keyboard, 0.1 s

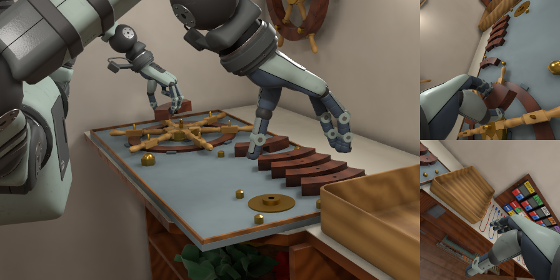R 85 198 659, 0 100 1, 98 0 20, 81, tips 13 -10 103, 18 89 104, 3 90 105, -11 90 102. L -135 323 1472, 0 100 5, -97 -1 24, 29, tips 12 -18 104, 20 -59 105, 5 -60 105, -8 -35 47. Base. Camera 438, -2 27 96, 100 7 0

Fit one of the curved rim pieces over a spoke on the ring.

L> a20 f1 w15 q4 x15
